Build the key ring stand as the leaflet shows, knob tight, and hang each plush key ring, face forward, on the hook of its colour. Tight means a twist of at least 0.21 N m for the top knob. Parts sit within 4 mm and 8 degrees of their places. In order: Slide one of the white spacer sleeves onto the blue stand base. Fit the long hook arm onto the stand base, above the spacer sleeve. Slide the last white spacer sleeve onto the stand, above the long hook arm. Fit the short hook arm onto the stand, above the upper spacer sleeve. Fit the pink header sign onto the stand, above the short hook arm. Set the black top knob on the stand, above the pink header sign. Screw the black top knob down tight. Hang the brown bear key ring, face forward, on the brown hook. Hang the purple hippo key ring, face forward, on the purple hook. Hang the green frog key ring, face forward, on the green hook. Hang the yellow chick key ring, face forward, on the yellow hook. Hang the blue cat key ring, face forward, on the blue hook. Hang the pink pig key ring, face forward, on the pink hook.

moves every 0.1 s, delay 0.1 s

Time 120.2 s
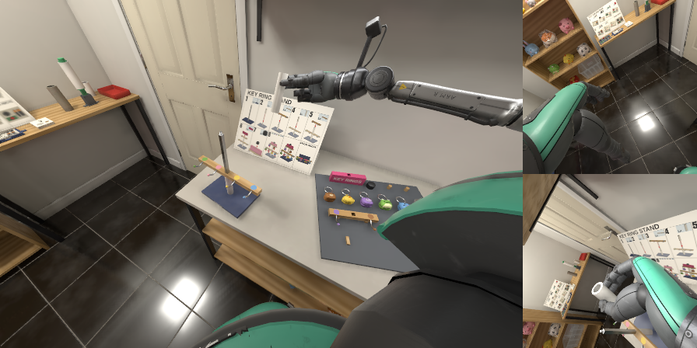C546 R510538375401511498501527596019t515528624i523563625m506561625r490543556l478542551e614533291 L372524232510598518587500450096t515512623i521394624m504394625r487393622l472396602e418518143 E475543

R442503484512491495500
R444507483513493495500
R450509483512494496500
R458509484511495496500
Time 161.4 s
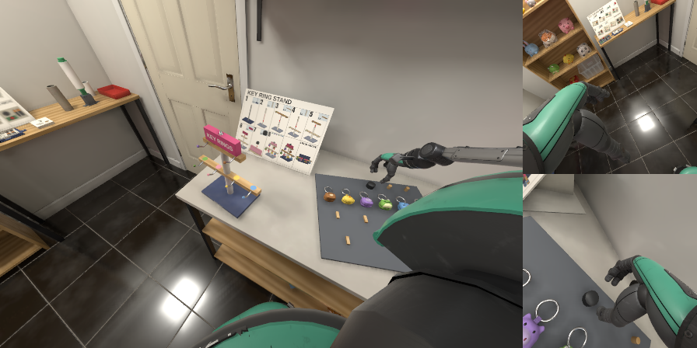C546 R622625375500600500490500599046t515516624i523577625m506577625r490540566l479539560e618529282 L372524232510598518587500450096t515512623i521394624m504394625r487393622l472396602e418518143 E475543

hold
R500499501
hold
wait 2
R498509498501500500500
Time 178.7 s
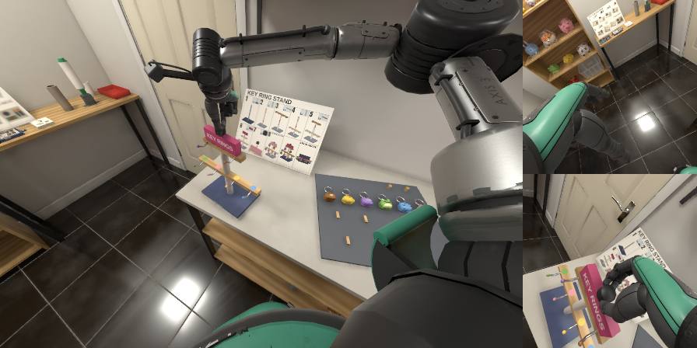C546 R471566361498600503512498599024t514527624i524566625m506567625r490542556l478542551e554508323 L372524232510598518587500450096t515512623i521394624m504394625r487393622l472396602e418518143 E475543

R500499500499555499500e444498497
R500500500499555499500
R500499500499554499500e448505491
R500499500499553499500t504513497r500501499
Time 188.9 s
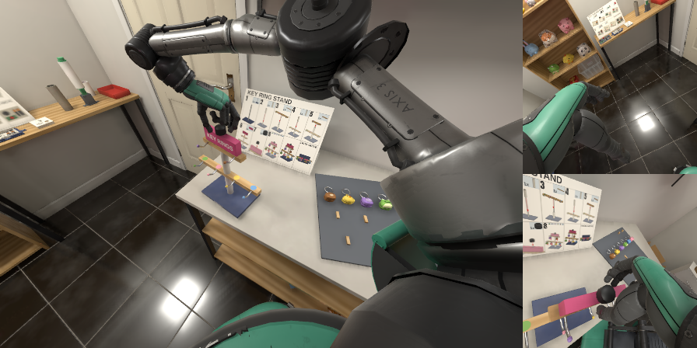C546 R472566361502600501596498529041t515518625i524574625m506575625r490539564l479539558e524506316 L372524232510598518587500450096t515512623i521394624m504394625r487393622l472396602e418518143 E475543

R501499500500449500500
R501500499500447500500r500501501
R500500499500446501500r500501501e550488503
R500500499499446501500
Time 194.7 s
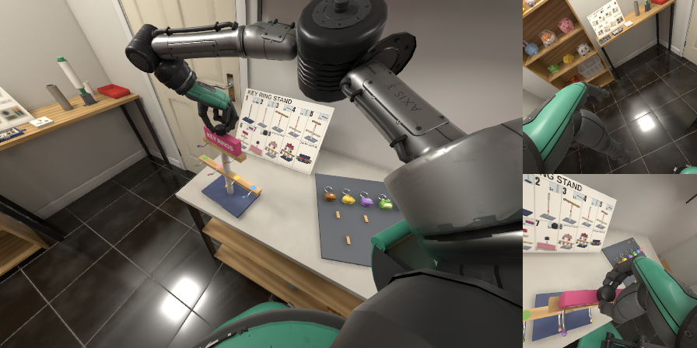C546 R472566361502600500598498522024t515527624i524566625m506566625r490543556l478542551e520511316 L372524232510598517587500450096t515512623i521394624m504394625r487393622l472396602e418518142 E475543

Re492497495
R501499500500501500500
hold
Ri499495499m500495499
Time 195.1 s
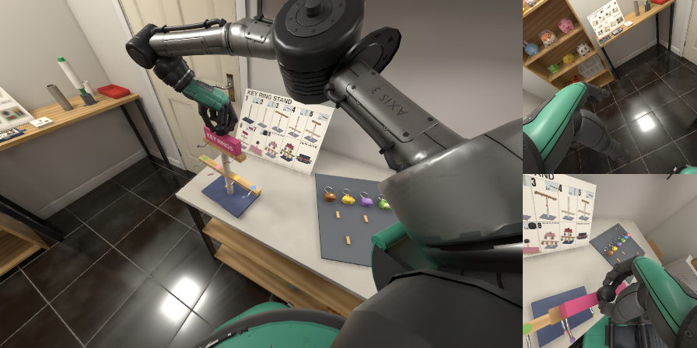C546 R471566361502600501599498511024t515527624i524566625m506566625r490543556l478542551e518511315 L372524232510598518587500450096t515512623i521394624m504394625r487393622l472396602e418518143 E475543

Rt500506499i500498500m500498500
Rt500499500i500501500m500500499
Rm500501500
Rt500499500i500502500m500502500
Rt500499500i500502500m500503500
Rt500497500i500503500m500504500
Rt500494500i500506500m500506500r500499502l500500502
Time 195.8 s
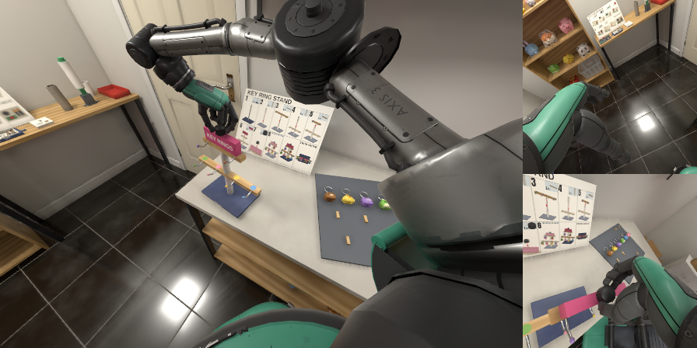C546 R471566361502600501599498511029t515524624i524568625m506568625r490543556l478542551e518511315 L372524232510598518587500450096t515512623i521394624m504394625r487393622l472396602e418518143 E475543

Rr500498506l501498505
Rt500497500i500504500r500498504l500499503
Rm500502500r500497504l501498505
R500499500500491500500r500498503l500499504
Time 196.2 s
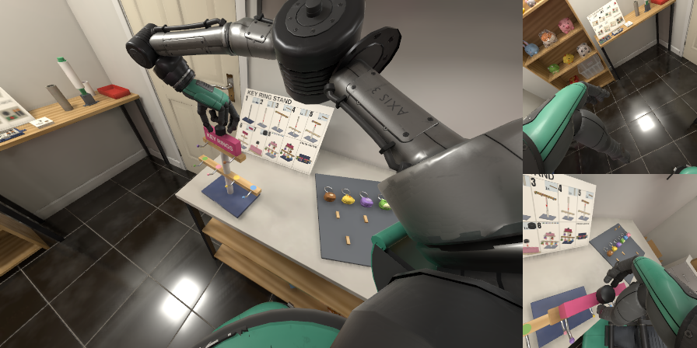C546 R472566361502600501599498511040t515519624i524574625m506574625r490541561l478540555e518511315 L372524232510598518587500450096t515512623i521394624m504394625r487393622l472396602e418518143 E475543

R500500499500477500500r500499503
R501499500500463500500r500500502
R501499500500453500500r500500502l501500501
R501499499500448501500r500500502e544478504
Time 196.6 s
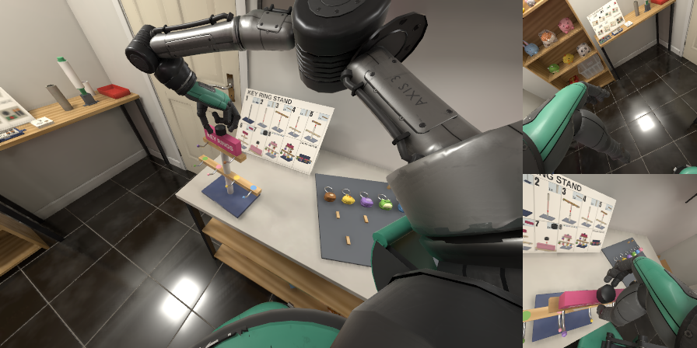C546 R472566361502600502587498549041t515519624i524574625m506575625r490539564l478539559e530504317 L372524232510598518587500450096t515512623i521394624m504394625r487393622l472396602e418518143 E475543

R500500499500447501500
R500500499500447500500r500501501
R500500499500447500500e551497502
R501500499500447500500
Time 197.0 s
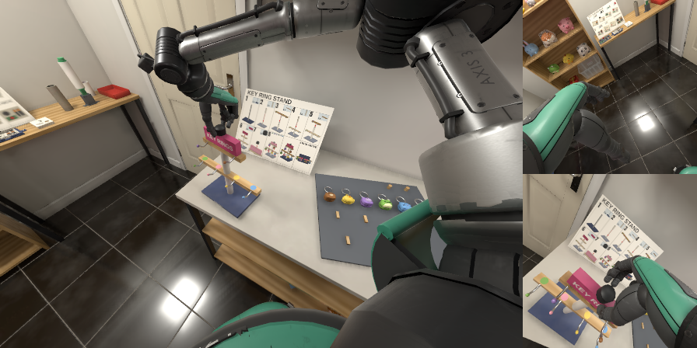C546 R471566361500600502525498597041t515519624i524574625m506575625r490540566l479539559e551499319 L372524232510598518586500450096t515512623i521394624m504394625r487393622l472396602e418518143 E475543

R501500500500447500500
R501501500500448501500e544516500
R501501500500450501500
R500500501500453501500
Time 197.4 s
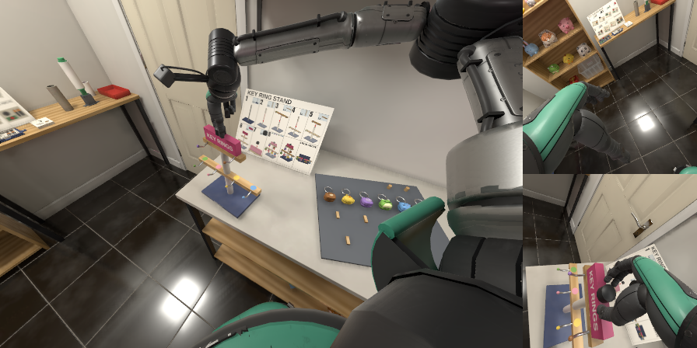C546 R471566361499600502449498586041t515519624i524574625m506575625r490540566l479539559e569505319 L372524232510598518586500450096t515512623i521394624m504394625r487393622l472396602e418518143 E475543

R500500502499456500500
R500500502499457500500
R500500502500456501500e500536510
R501501502500455500500e490544512 Le500500500
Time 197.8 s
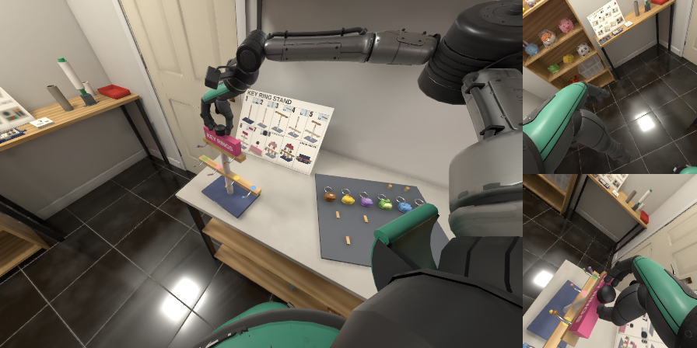C546 R471566361499600501410498543041t515519624i524574625m506575625r490540566l479539559e574513321 L372524232510598518587500450096t515512623i521394624m504394625r487393622l472396602e418518143 E475543

R502502502499452500500
R500501501499449500500
R499500500500448500500
R499500500501448500500
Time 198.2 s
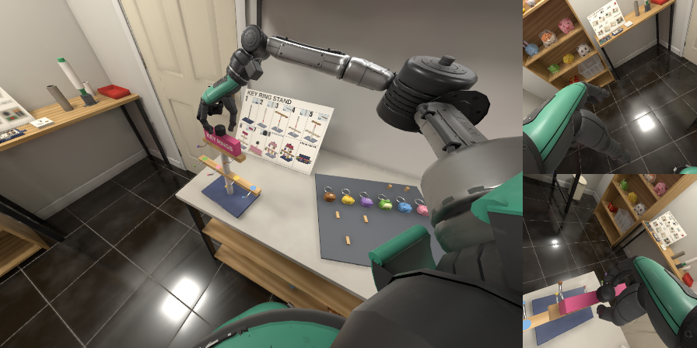C546 R472566361498600499406498465041t515519624i524574625m506575625r490540566l479539559e559528326 L372524232510598518587500450096t515512623i521394624m504394625r487393622l472396602e417518143 E475543

R499500499500456500500
R499500499500468499500e454493498
R500500500501481499500
R501498500501492499500
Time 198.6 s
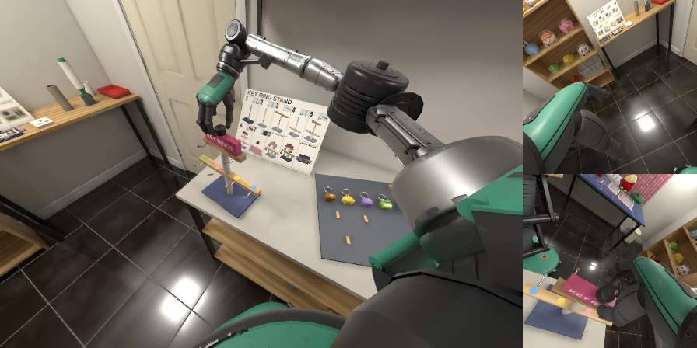C546 R471566361498600498441497420041t515519624i524574625m506575625r490540566l479539559e541527326 L372524232510598518587500450096t515512623i521394624m504394625r487393622l472396602e418518143 E475543

hold
hold
hold
Rt500505500i500495500m500495500
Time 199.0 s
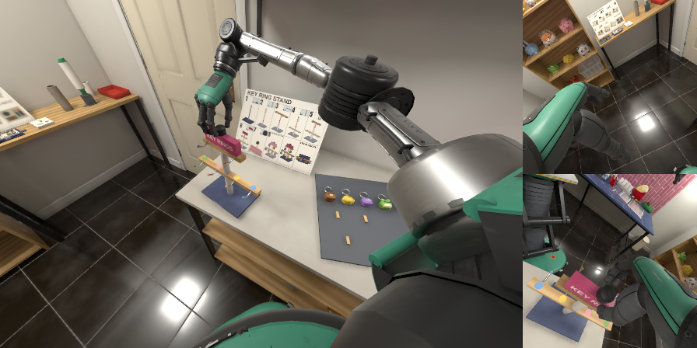C546 R472566361499600498444498417041t515519624i524574625m506575625r490540566l479539559e540527326 L372524232510598518587500450096t515512623i521394624m504394625r487393622l472396602e418518143 E475543

hold
Rt500505500
Rt500504500i500495500m500495500
Rt500504500i500495500
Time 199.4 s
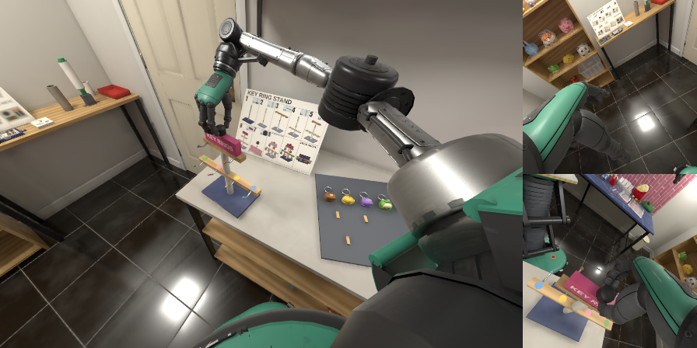C546 R472566361499600498444498417030t515524624i524569625m506570625r490540566l479539559e540527326 L372524232510598518587500450096t515512623i521394624m504394625r487393622l472396602e418518143 E475543

Rt500504500m500495500
Rt499500500i499500500m501500500
Rt500505499i499498499m500498499
Rt500510497i499496498m500496498r500500497l500500498
Rt501513497i499494499m500494498
R500500500500509500500i499494499r500500497l501500497
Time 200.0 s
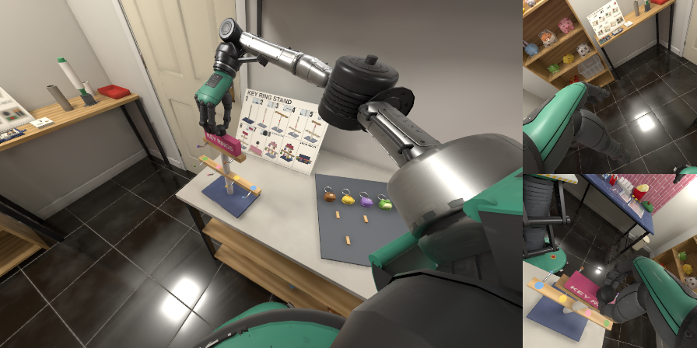C546 R472566361499600498443498418026t515526624i524566625m506567625r490540564l479539558e540527326 L372524232510598518587500450096t515512623i521394624m504394625r487393622l472396602e418518143 E475543

R500500500500523500500m500494498r500500497
R500500500500537500500r500500497l501501498e551499500
R501500500500547501500r500500497l500500498
R501500500500552501500t501512497r500500497l500500498
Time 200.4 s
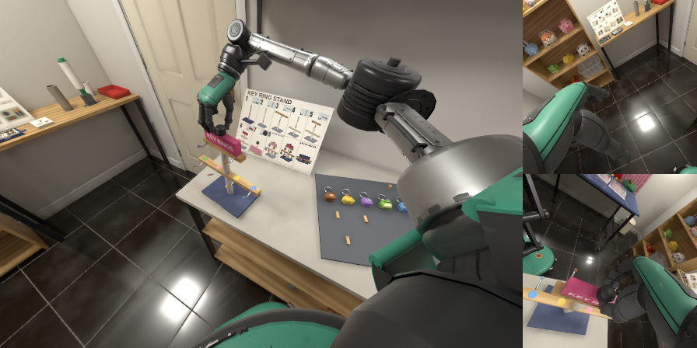C546 R472566361499600499415499447025t515527624i524566625m507567625r490540561l479540556e559527326 L372524232510598518587500450096t515512623i521394624m504394625r487393622l472396602e418518143 E475543

R500500500500553501500e546487490
R500500500500551501500r500501497l500501498
R500500500500547501500
R499500500500545501500
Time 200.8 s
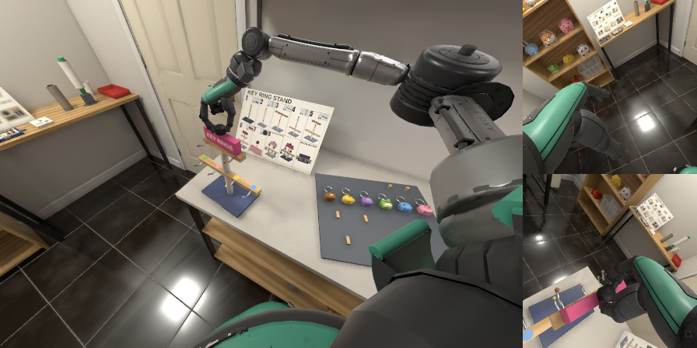C546 R472566361498600500402498520024t515527624i524566625m507567625r491540558l479540553e574520322 L372524232510598518587500450096t515512623i521394624m504394625r487393622l472396602e418518143 E475543

R499500500499544501500i499494498r499501499l500501498e500478495
R500500500499544500500
R499500500500548500500
R499500500500552500500t503511498r500502499
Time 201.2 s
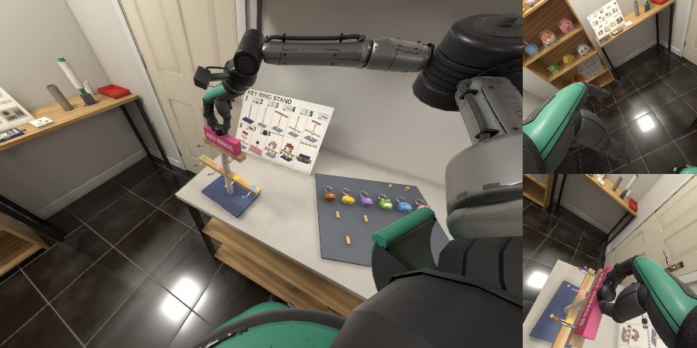C546 R472566361498600501435498576024t514527624i524566625m507567625r490541557l478541551e571512321 L372524232510598518587500450096t515512623i521394624m504394625r487393622l472396602e418518143 E475543

R500500500500553500500e459482503
R500500500500554500500
R500500501500554499500
R500500501500553499500e447496499
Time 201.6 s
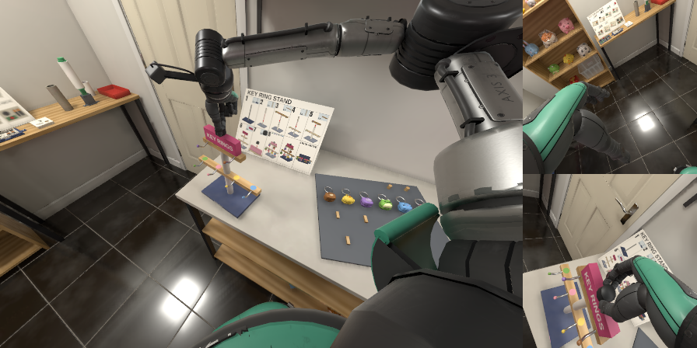C546 R472566361499600502508498600024t515527624i524566625m506567625r490543556l478541551e552507322 L372524232510598518587500450096t515512623i521394624m504394625r487393622l472396602e418518143 E475543

R500500500500553500500
R500500500500553500500e448504494
R500500500500552499500e450505490
R500499500500550499500
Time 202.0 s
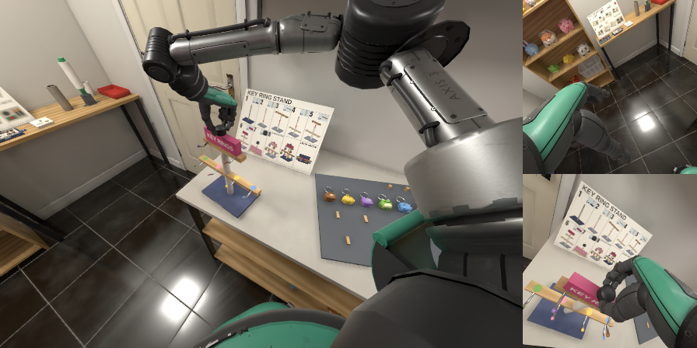C546 R471566361501600502577498564024t516527624i524566625m506567625r490543556l478541551e531508319 L372524232510598518587500450096t515512623i521394624m504394625r487393622l472396602e418518143 E475543

R500499500500541500500e464514492
R501500500500529500500e476507491
R501499500500516500500
hold
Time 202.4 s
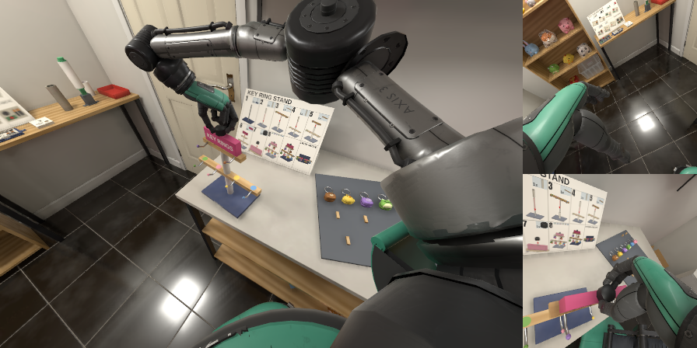C546 R471566361502600501599498515024t516527624i524566625m506567625r490543556l478541551e519512316 L372524232510598518587500450096t515512623i521394624m504394625r487393622l472396602e418518143 E475543

hold
Rt501510497i500495499
Rt500504499i500498500m500498500
Rt500499500i500501500m500501500
Rt500499500
Rt500499500i500502500m500502500
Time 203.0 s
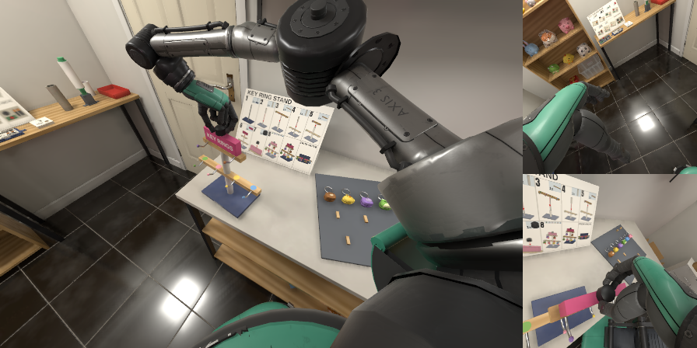C546 R471566361502600501599498514029t516525624i524568625m507569625r490543556l478541551e519512316 L372524232510598518587500450096t515512623i521394624m504394625r487393622l472396602e418518143 E475543

Rt500498500i500502500m500502500
Rt500495500i500505500m500505500
R500500500t500493500i500506500m500505500r500499502l501498503
Rt500495500m500504500r500498506l500498505
Rr500498505l500499504
R500500500500499500500m500501500r500497504l500499502
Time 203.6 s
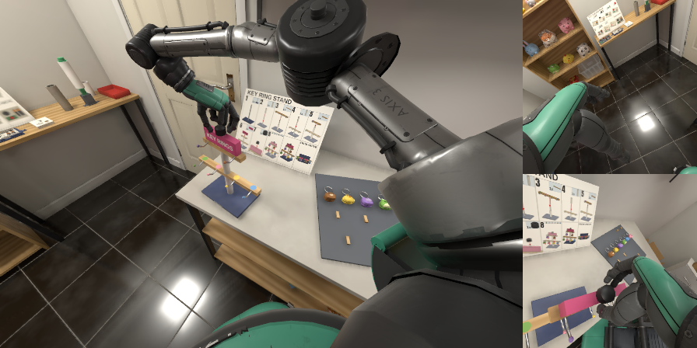C546 R471566361502600501599498514040t515519624i524574625m507574625r490541560l478539554e519512316 L372524232510598518587500450096t515512623i521394624m504394625r487393622l472396602e418518143 E475543

R500500500500488500500r500498503l500500502
R501499500501474500500i500501500r500499503e521482503
R501499500501461500500l501500502
R501500499500452500500l501500502
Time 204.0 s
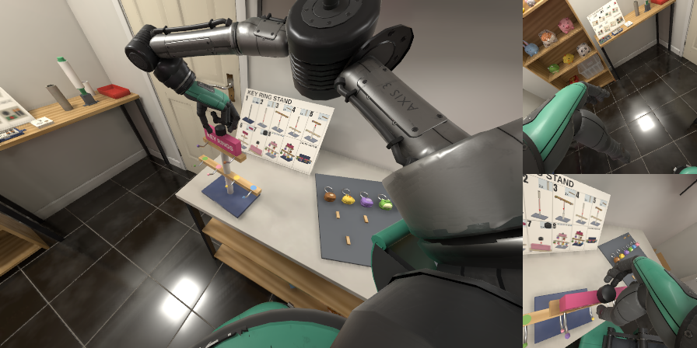C546 R471566361502600501595498532041t515518624i524574625m507574625r490539563l478539557e523508317 L372524232510598518587500450096t515512623i521394624m504394625r487393622l472396602e418518143 E475543

R501500499499448500500r500501501e545481504
R501499499500448500500r500501501l500500502
R500499499500448500500r500501501
R500500499500447500500r500500501e551500502
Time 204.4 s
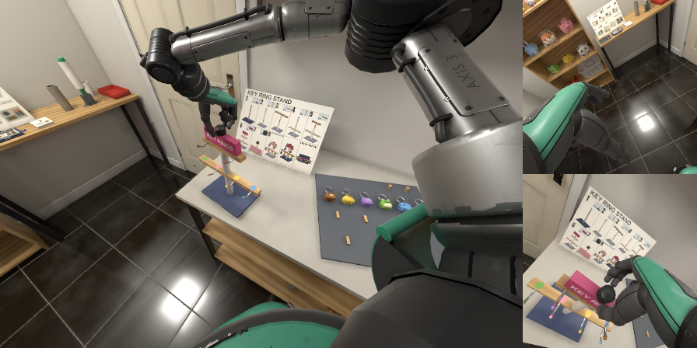C546 R471566361501600503547497588041t515518624i524575625m507574625r490540565l479539559e542501319 L372524232510598518586500450096t515512623i521394624m504394625r487393622l472396602e418518143 E475543

R500500500500447501500
R501500500499447501500
R501500500499449500500e542516499
R501500500500451500500
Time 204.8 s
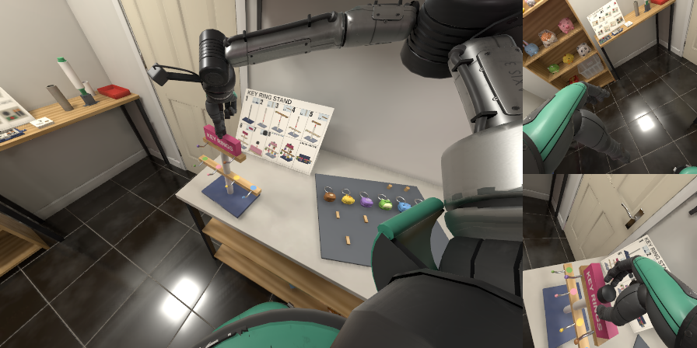C546 R471566361499600502461498592041t515518624i524575625m507574625r490540566l479539559e567505320 L372524232510598518586500450096t515512623i521394624m504394625r487393622l472396602e418518143 E475543

R500500501500454501500
R500500502500457501500
R500501502500458501500
R500501502499456500500e497539511
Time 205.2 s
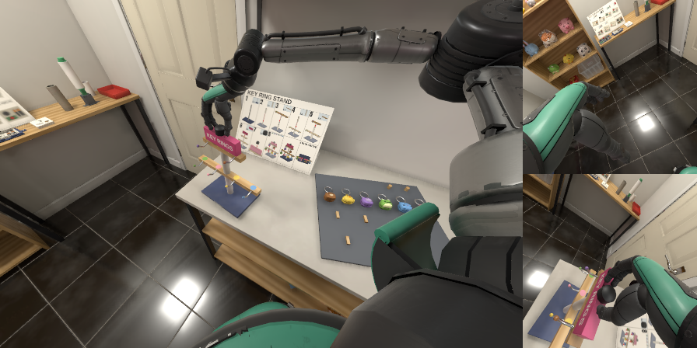C546 R471566361499600502416498554041t515518624i524575625m507574625r490540566l479539559e574512320 L372524232510598518587500450096t515512623i521394624m504394625r487393622l472396602e418518143 E475543

R501501502499454500500e485543513
R501502501499452500500
R500500501500449500500
R499500500500448500500
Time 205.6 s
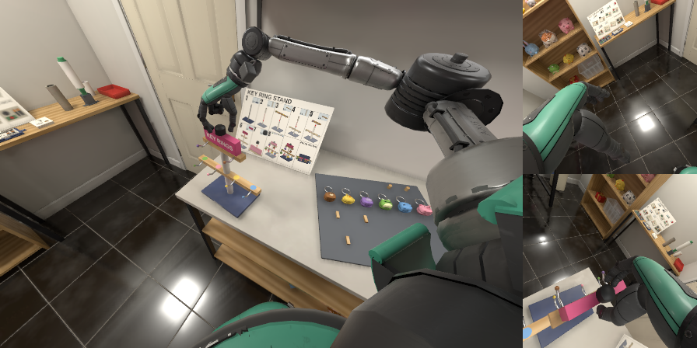C546 R472566361498600499402498479042t515518624i524575625m507574625r490540566l479539559e563528326 L372524232510598518587500450096t515512623i521394624m504394625r487393622l472396602e417518143 E475543

R499500500500450500500
R499500499500459499500e447496500
R500500499500470499500
R501499500500483499500
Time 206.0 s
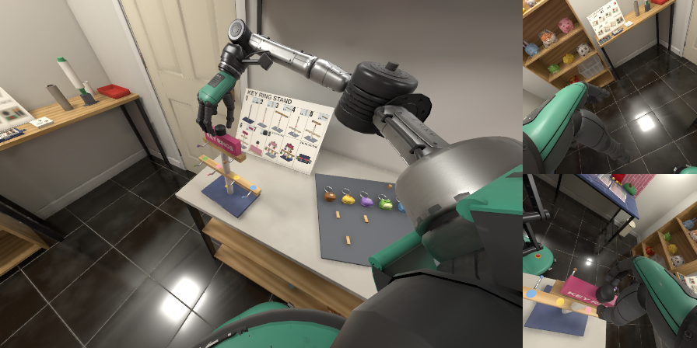C546 R471566361498600498436497423042t515518624i524575625m507574625r490540566l479539560e543528326 L372524232510598518587500450096t515512623i521394624m504394625r487393622l472396602e418518143 E475543

hold
hold
hold
Rt500502500i500499500m500498500
